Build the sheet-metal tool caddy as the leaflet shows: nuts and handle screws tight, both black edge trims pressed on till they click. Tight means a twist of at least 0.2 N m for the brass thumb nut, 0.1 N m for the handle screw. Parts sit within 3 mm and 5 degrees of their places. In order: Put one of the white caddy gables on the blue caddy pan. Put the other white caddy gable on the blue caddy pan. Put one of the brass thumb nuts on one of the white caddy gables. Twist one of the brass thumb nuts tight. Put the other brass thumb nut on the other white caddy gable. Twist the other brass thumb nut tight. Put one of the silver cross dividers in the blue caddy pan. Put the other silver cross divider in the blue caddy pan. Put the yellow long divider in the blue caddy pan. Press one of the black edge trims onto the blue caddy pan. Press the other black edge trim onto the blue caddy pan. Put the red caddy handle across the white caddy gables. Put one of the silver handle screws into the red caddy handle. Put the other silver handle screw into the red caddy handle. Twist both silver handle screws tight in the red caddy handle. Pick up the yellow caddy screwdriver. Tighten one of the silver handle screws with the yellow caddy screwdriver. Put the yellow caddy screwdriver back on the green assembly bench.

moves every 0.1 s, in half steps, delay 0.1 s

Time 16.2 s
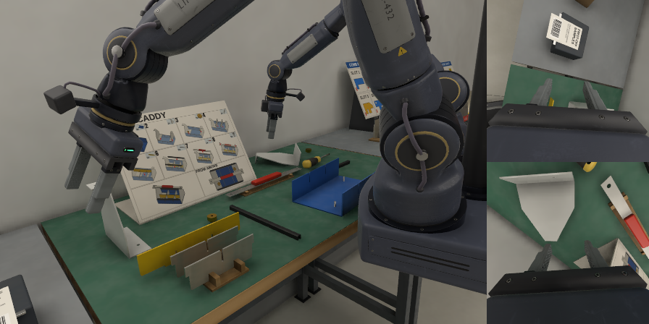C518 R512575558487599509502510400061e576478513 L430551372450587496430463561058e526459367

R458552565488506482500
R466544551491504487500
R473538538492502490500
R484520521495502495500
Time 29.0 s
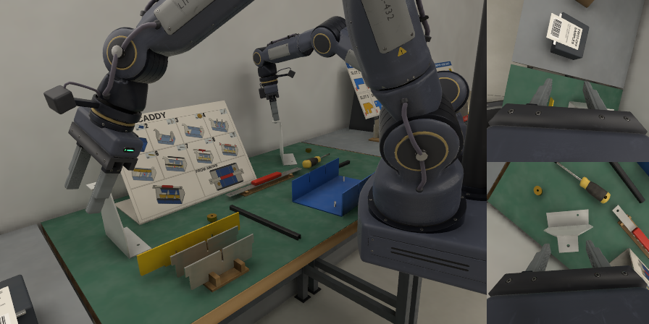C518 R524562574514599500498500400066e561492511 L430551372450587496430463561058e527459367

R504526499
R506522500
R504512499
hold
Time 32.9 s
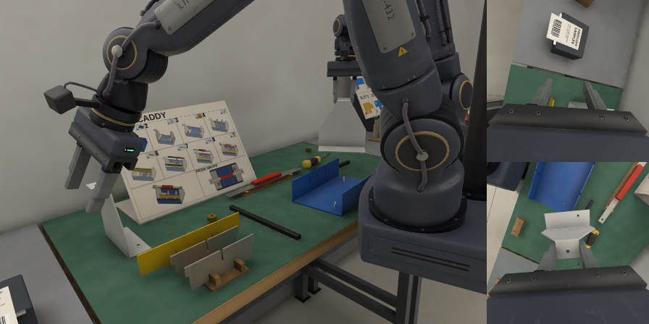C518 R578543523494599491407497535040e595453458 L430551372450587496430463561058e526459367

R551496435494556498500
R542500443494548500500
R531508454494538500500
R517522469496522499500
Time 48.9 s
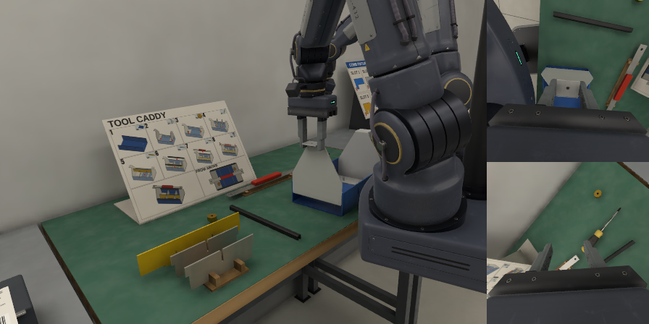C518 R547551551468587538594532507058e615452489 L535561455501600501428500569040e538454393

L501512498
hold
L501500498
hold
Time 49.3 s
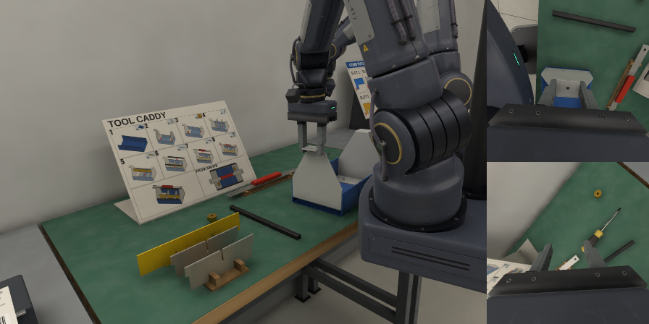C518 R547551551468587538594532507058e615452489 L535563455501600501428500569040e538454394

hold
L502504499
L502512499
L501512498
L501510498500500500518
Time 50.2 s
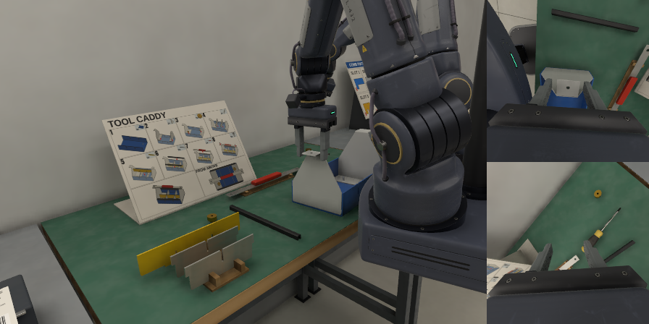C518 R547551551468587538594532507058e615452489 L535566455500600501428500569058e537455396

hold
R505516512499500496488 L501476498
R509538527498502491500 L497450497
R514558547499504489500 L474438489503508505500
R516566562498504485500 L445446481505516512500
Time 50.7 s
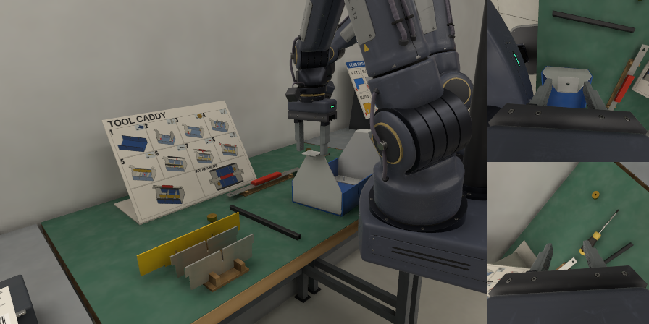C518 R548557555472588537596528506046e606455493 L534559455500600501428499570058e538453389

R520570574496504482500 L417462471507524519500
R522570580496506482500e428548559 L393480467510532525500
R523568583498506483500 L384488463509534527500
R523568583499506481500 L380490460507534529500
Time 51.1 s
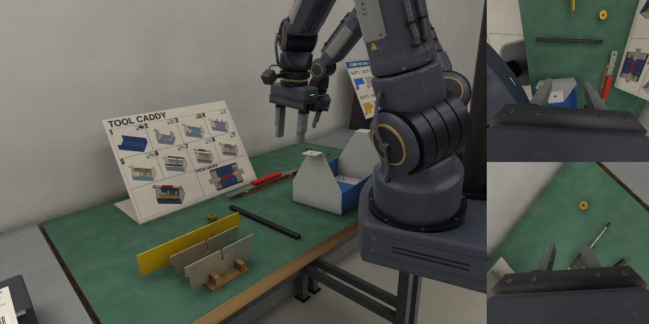C518 R553572572485592536599516501046e591465506 L514552450486599509445485582058e539453378

R523570577498506483500 L380490462506534531500
R518564565500504485500 L383492465504534532500
R516552550499504487500 L388496464504532532500
R509536529500502492500 L399500467502528530500
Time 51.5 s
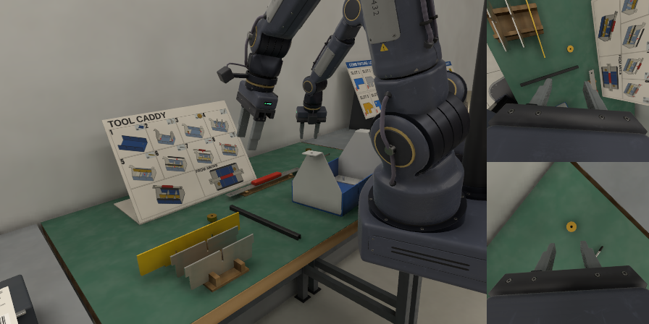C518 R557588588498594534600503498046e582478518 L488550442468593519473472592058e538454372

R505518514 L420500472502522525500
L443502481501516519500
L472502490
L491500495
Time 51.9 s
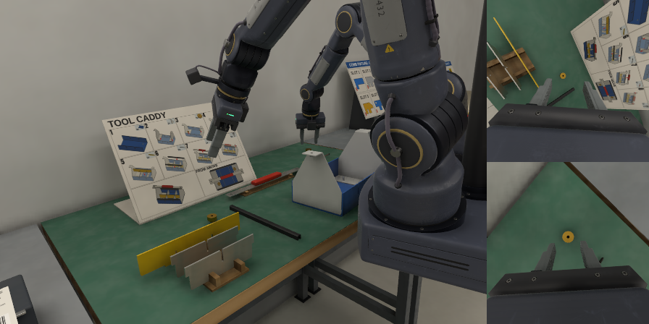C518 R558591591501594534600500497046e581481520 L472551437458587526491468594058e536455371

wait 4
R501498498
hold
hold
R502512507500500500492
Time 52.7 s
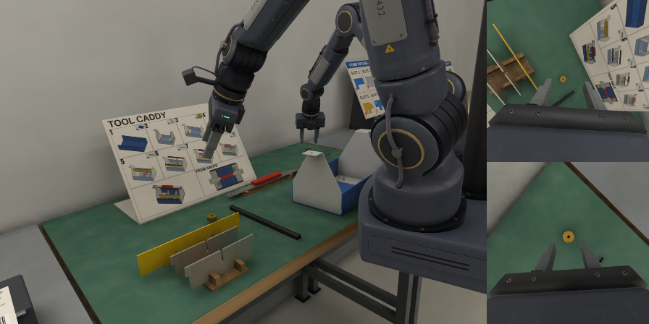C518 R558591591501594534600500497046e581481520 L472551437457587526491468594058e536455371

R502528515
R502532517
R502530515
R503526511
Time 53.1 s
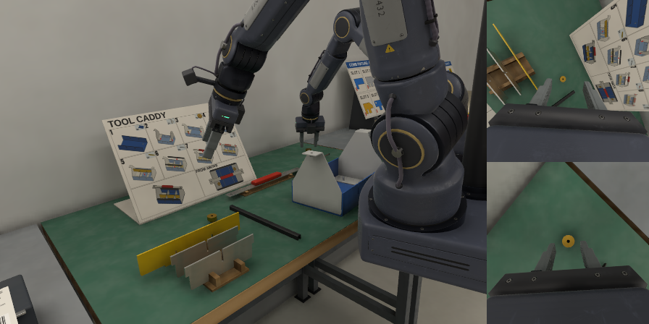C518 R558597594501594534600500497042e579486524 L472551437457587526491468594058e536455371

R502524509
R501514504
hold
hold
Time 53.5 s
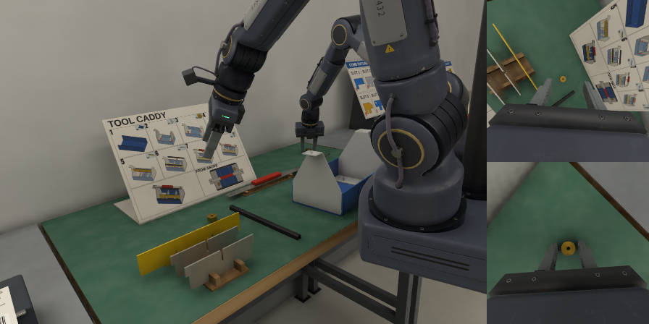C518 R558601596501594534600500497038e579489526 L472551437457587526491468594058e536455371

R501498498500500500462
R501498498
hold
hold
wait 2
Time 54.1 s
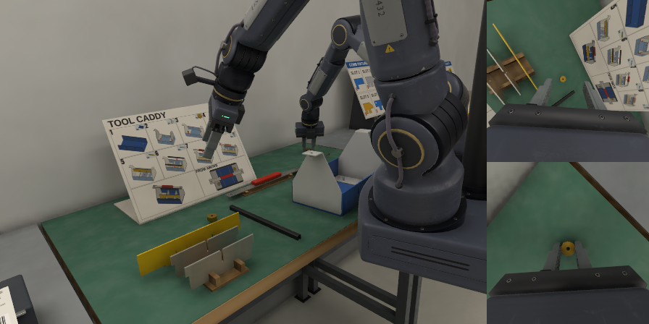C518 R558601596501594534600500497024e579489526 L472551437457587526491468594058e536455371

hold
hold
R501472498
R500446494500502500500e504470478
R497436472500508500500
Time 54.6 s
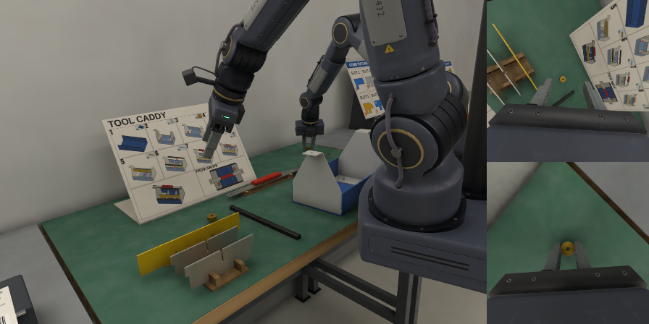C518 R558596596501594534600500496024e580486524 L472551437457587526491468594058e536455371

R494440447498514499500
R494450415498522499500
R497460389498530499500
R499470380498532499500
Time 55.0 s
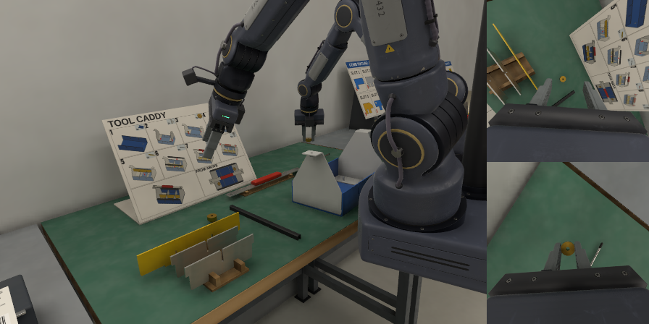C518 R556585579506594533598501481024e577474509 L472551437457587526491468594058e536455371

R504474377498534499500e474462402
R508478376499534498500
R511480375501532498500
R515482376501532498500
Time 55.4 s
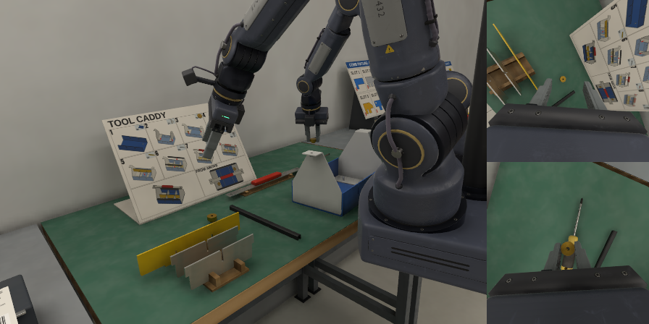C518 R557580552514594530590501457024e573466487 L472551437457587526491468594058e536455371

R517484376501532498500
R515486374501530498500
R517488374501524498500e512488400
R519490377501514498500
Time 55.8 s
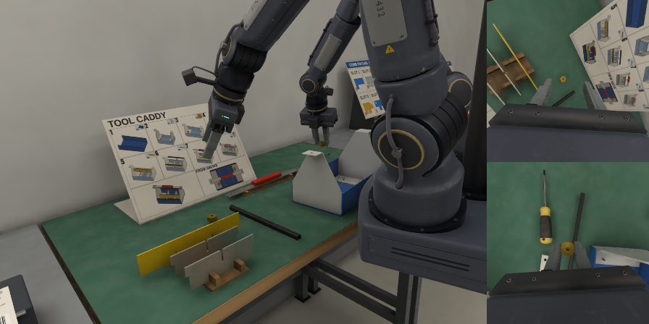C518 R560577524520594527579500439024e575462466 L472551437457587526491468594058e536455371

R520492379
R520498387
R520506404
R518526447
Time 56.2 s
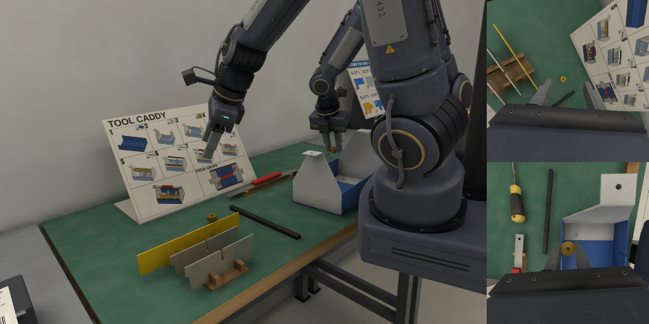C518 R563577500521594527578501438024e583460449 L472551437457587526491468594058e536455371

R516548486e462520496
R516558510e442528516
R516558517e442530524
R514552516
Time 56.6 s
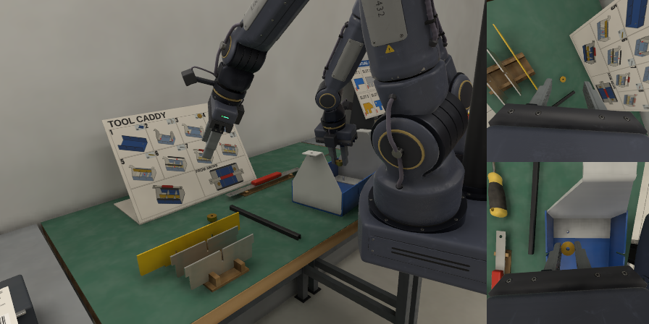C518 R566588500522594527578500437024e572465451 L472551437457587526491468594058e536455371

R513544512
R509524506
hold
hold
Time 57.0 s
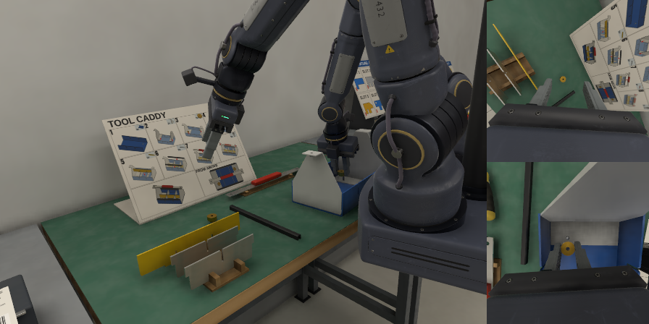C518 R568595502522594527578500438024e567469454 L472551437457587526491468594058e536455371

hold
R502500501
hold
hold
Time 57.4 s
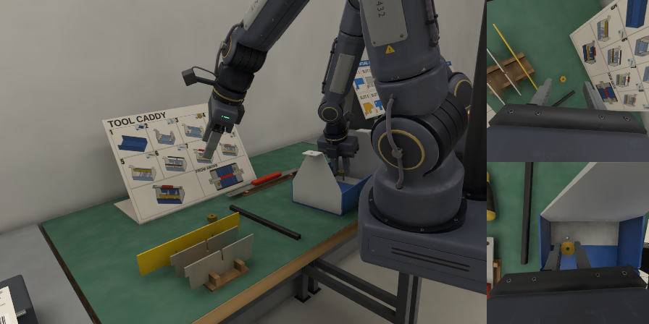C518 R568595502521594527578500438024e567469454 L472551437457587526491468594058e536455371

hold
hold
hold
R502500501
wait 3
R508502508
R514504516
R516504517
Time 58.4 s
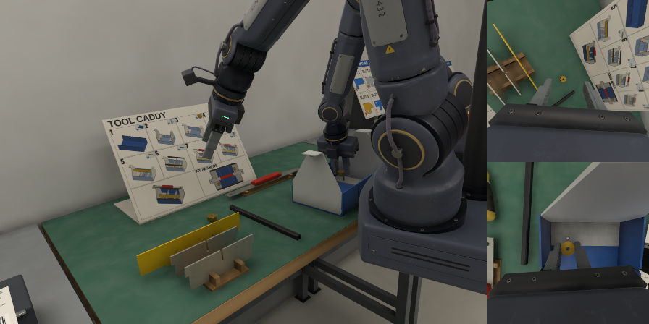C518 R569595503522594527578500438024e566469457 L472551437457587526491468594058e536455371

R513502514
R508504508
R505508503
R502508501
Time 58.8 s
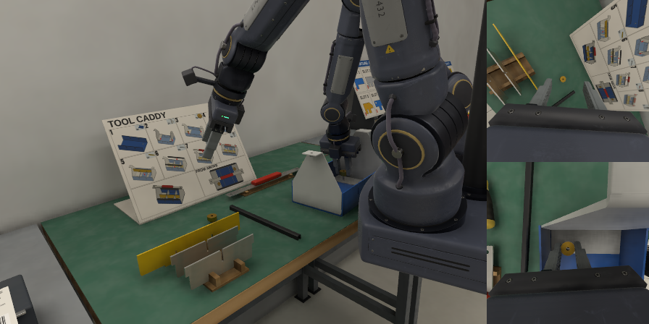C518 R571596506522594527578500438024e564470459 L472551437457587526491468594058e536455371

R500506500
R502504501
hold
hold
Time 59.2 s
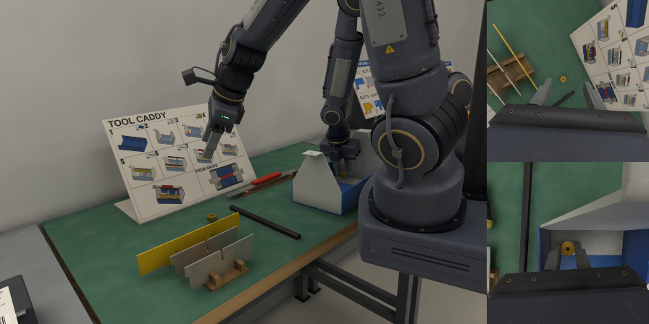C518 R571598506522594527578500438024e563471460 L472551437457587526491468594058e536455371

hold
R502502499
R502504499
R502506501
R502506501
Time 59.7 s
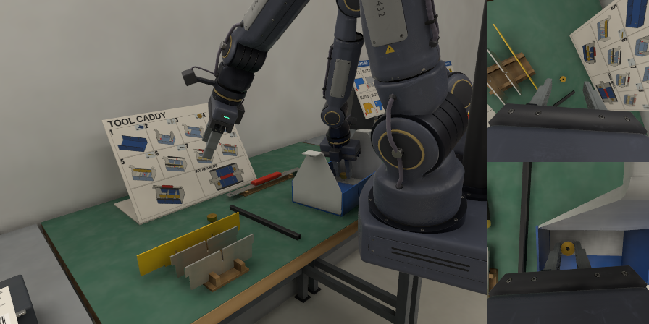C518 R571598506522594527578500438024e562471460 L472551437457587526491468594058e536455371

R502504501
hold
hold
R502502501500498500514
R502502501500498500507
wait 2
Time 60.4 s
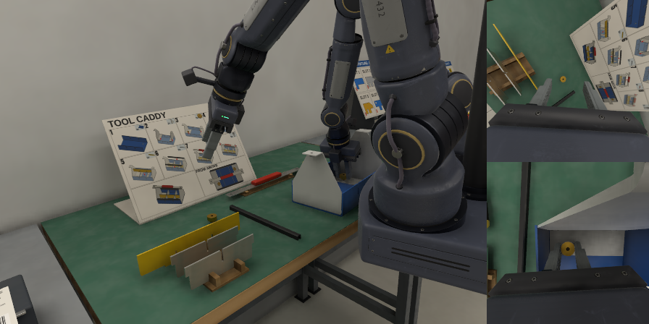C518 R571599506522594527578500437023e562472460 L472551437457587526491468594058e536455371

hold
hold
R498500491
R493502480
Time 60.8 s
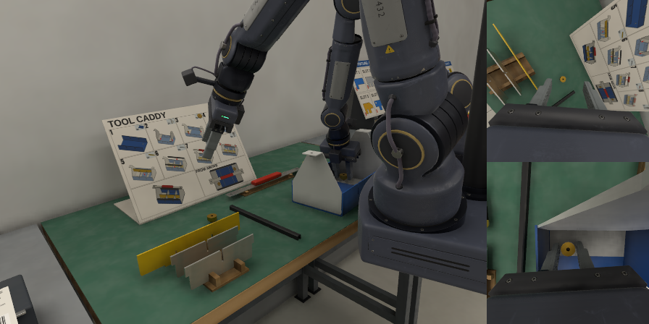C518 R571599506521594527578500438030e562472460 L472551437457587526491468594058e536455371

R503502490
R523500521
R528498534
R512498526
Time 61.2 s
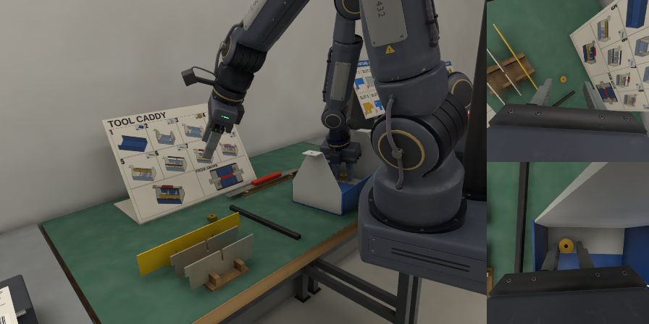C518 R572600506521594527579500438030e562472463 L472551437457587526491468594058e536455371

R487500501
R470500473
R472500466
R492498475
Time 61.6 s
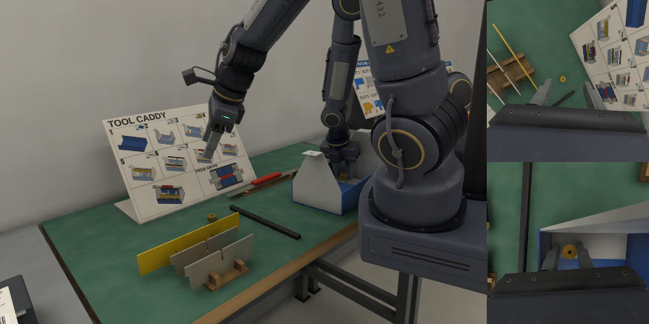C518 R569600505521594527579500438031e561473459 L472551437457587526491468594058e536455371

R517498498
R534500526
R532500535
R512500524
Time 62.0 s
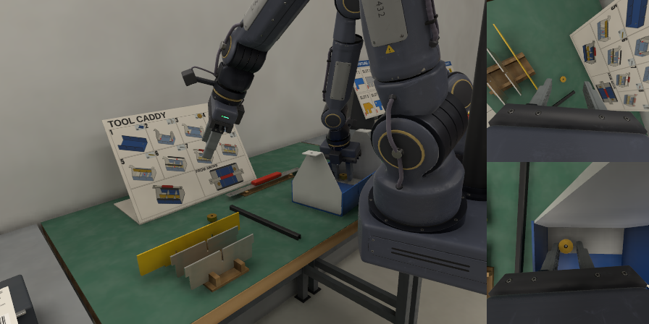C518 R572600507521594527579500438031e562472463 L472551437457587526491468594058e536455371

R487500501
R469498475e496508462
R472498466e499506456
R491500473
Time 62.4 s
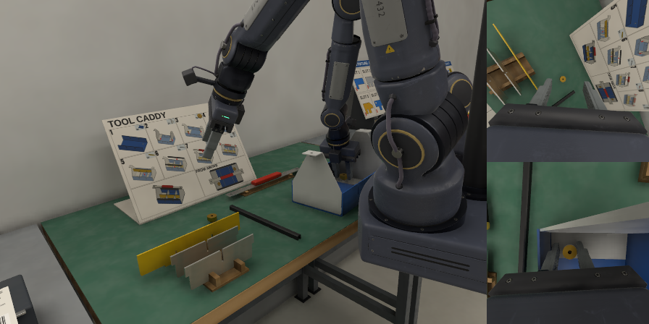C518 R569600505522594527578500438031e561473458 L472551437457587526491468594058e536455371

R517500498
R536500526
R532500535
R512498524
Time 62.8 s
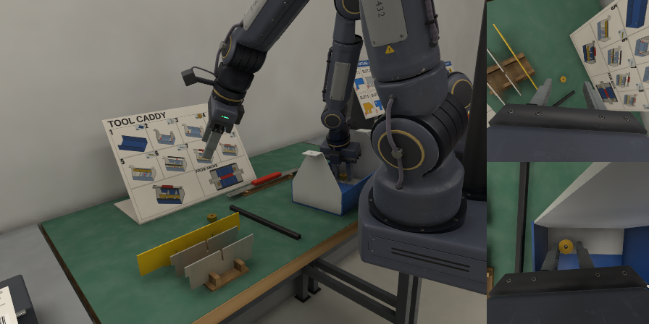C518 R572600506521594527579500438031e561472462 L472551437457587526491468594058e536455371

R487498501
R470500473
R472500466
R492498475
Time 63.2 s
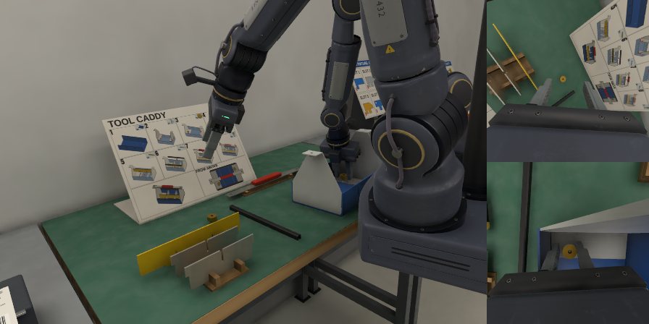C518 R569600505522594527579500438031e561473458 L472551437457587526491468594058e536455371

R517500498 L502498501
R536500526
R532500535
R512500524
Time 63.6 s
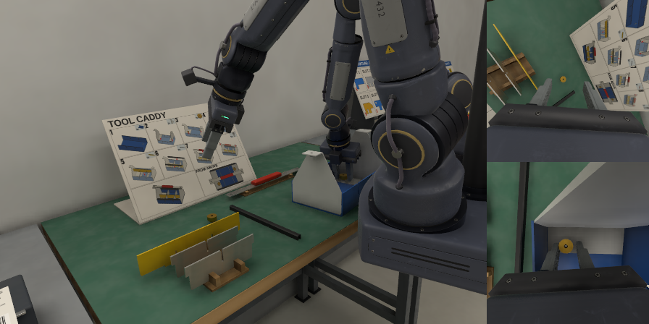C518 R572600507521594527579500438030e562472463 L472551437457587526491468594058e536455371

R487498501
R469498475
R472500466
R492500475
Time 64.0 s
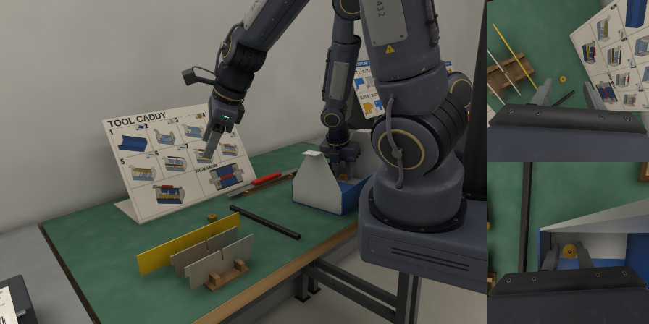C518 R569600505522594527579500438031e561473459 L472551437457587526491468594058e536455371

R517498498
R536498526
R532500535
R512500524
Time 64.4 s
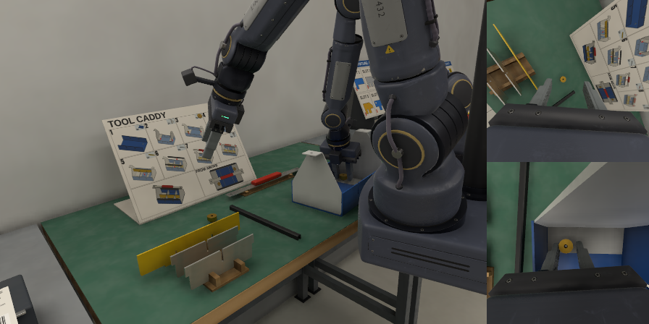C518 R572600507521594527579500438031e562472463 L472551437457587526491468594058e536455371

R485500500
R468498473e496508462
R472498466
R492500475
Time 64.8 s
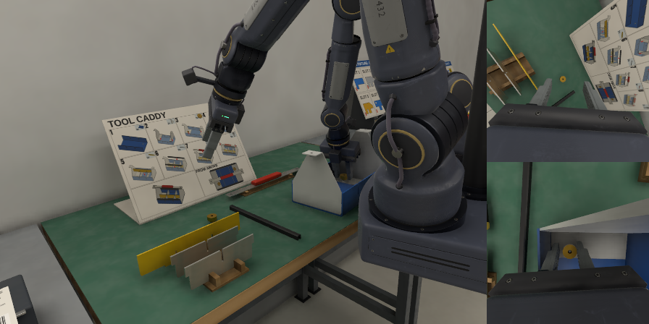C518 R569600505522594527578500438031e561473458 L472551437457587526491468594058e536455371

R517500498
R534500526
R532500535
R512500526
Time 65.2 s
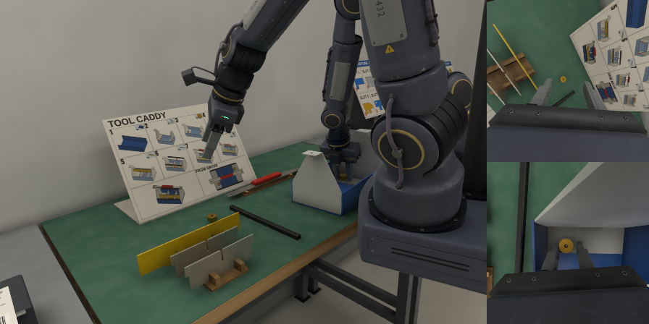C518 R572600506521594527579500438031e561472462 L472551437457587526491468594058e536455371

R487498501
R470498473
R472498466
R492500475
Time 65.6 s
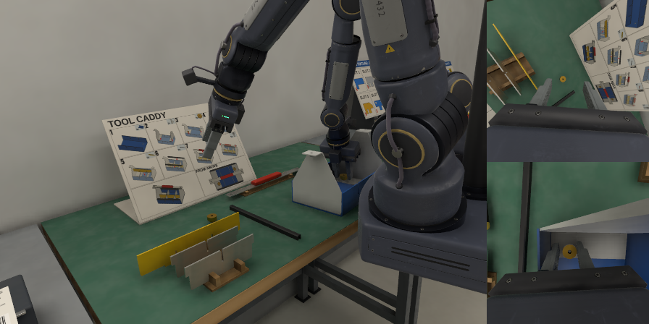C518 R569600505522594527579500438031e561473458 L472551437457587526491468594058e536455371

R517500498
R534500526
R532500535
R512498526
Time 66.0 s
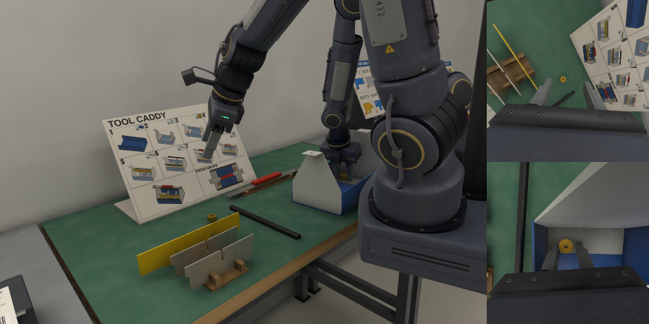C518 R572600507521594527579500438031e562472463 L472551437457587526491468594058e536455371

R487498501
R468500473
R472500464
R490498475
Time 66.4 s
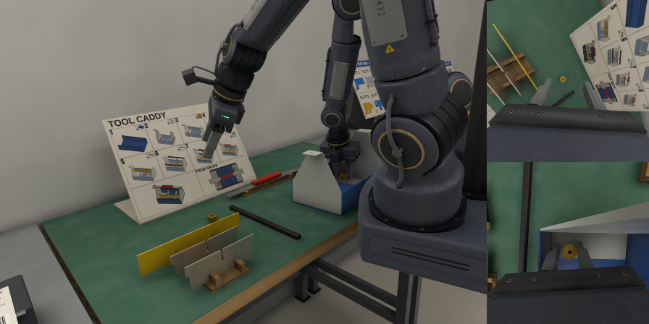C518 R569600505522594527579500438031e561473458 L472551437457587526491468594058e536455371

R517500498
R536500526
R532500535
R512500524
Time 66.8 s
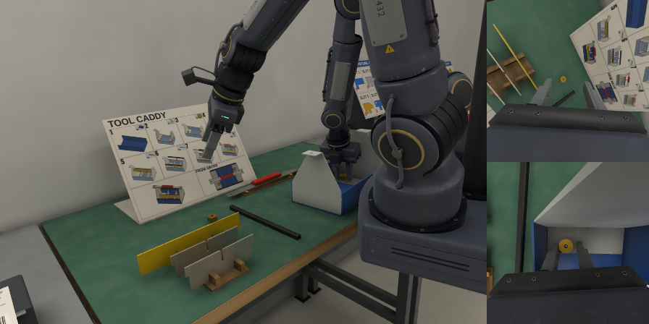C518 R572600506521594527579500438031e562472463 L472551437457587526491468594058e536455371

R489498501
R470498473e498506462
R472500466
R492500475
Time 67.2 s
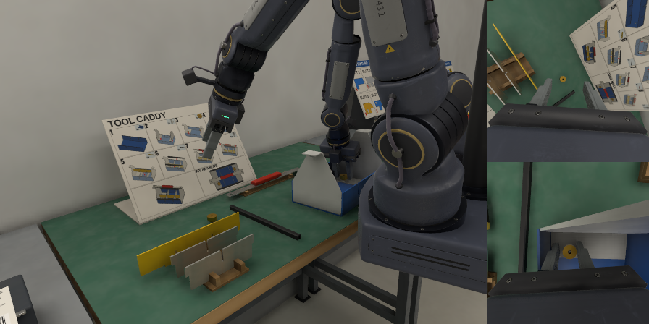C518 R569600505522594527579500438031e561473458 L472551437457587526491468594058e536455371

R517500498
R536500526
R532498535
R512498524
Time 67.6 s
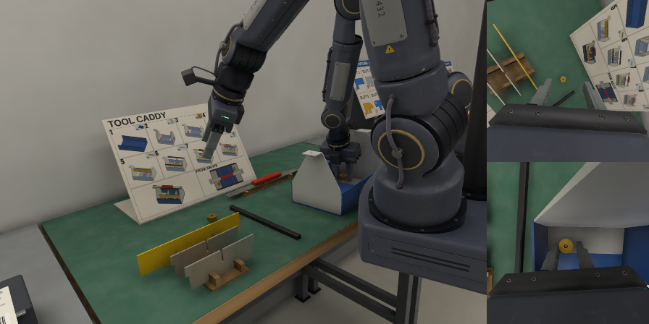C518 R572600507521594527579500438031e562472462 L472551437457587526491468594058e536455371

R497498512
hold
hold
R502500501
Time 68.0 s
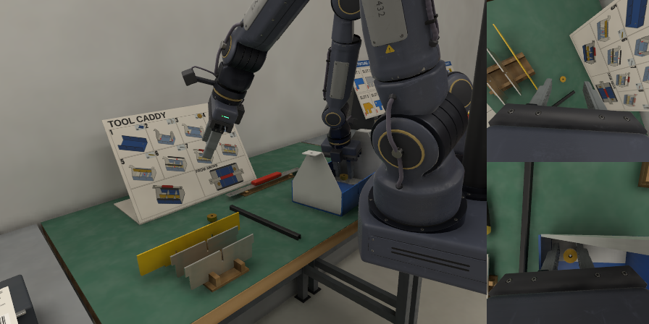C518 R572600509521594527578500438030e561472463 L472551437457587526491468594058e536455371

hold
R492500490
R475500470
R475498470
R500498494
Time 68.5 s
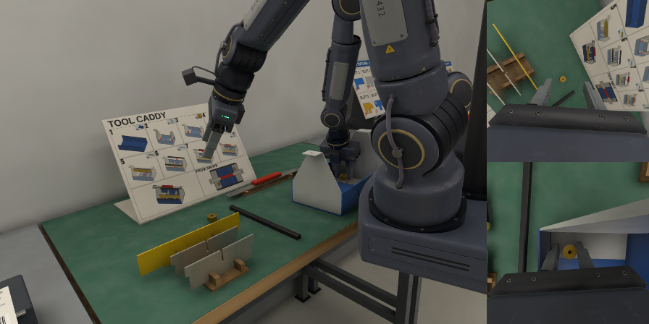C518 R569600505522594527579500438031e561473459 L472551437457587526491468594058e536455371

R516500509
hold
hold
R502498499
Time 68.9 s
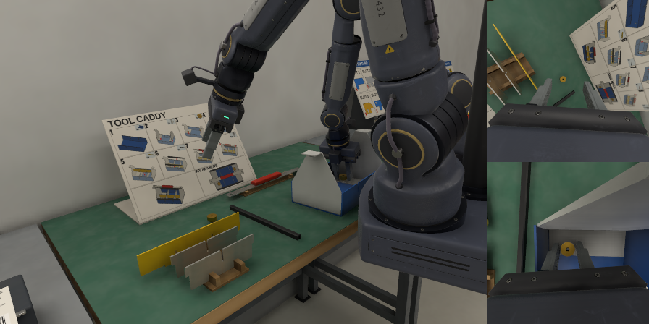C518 R571600506521594527578500438030e561472460 L472551437457587526491468594058e536455371

hold
R500500494
R493500481
R499498489
R522498518
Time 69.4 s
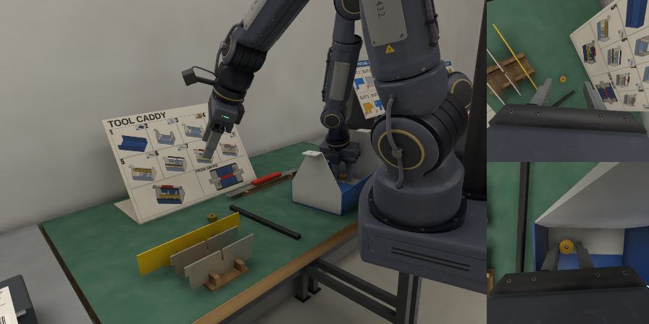C518 R569600503521594527579500438030e562472458 L472551437457587526491468594058e536455371

R528500534
R512500526
R487498501
R468498473
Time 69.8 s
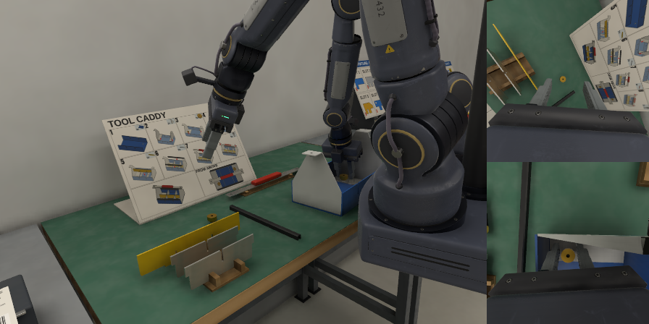C518 R572600509521594527578500438030e562472463 L472551437457587526491468594058e536455371

R470500465
R490500475
R517500498
R537500524
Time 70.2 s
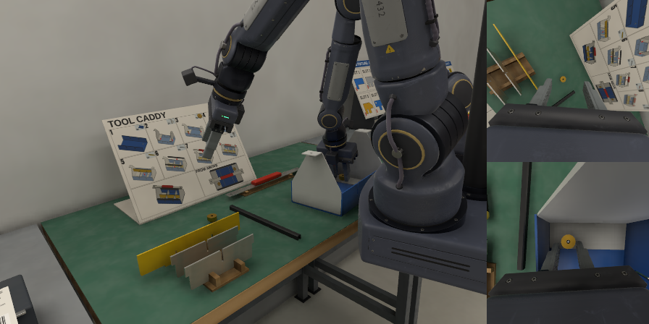C518 R568600503522594527579500438030e562472458 L472551437457587526491468594058e536455371

R532500534
R512500526
R487500503e494506490
R470498473
